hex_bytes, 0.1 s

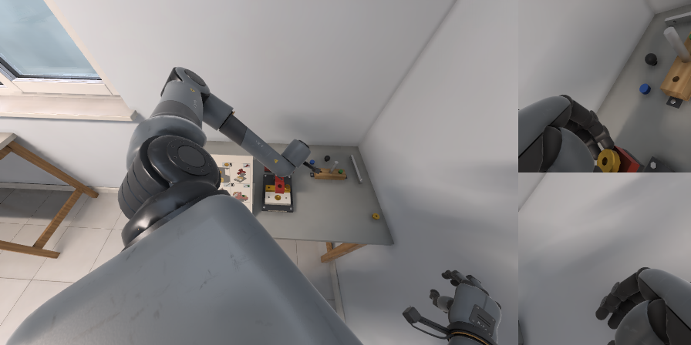R 473 530 14, 37 88 31, 67 -48 56, 36, tips 17 20 123, 26 73 125, 6 73 124, -13 40 66. L 144 609 471, -17 98 7, -40 0 -92, 26, tips 17 -26 123, 25 -68 124, 6 -68 124, -13 -41 61. Base. Head 50 55. Camera 1535, 0 82 57, 100 0 0

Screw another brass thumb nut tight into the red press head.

8008008008008008009F580080080080080080080080080080080080080A7FA80178B8005C6B4A800800800800800800800800800800800800800800800800800
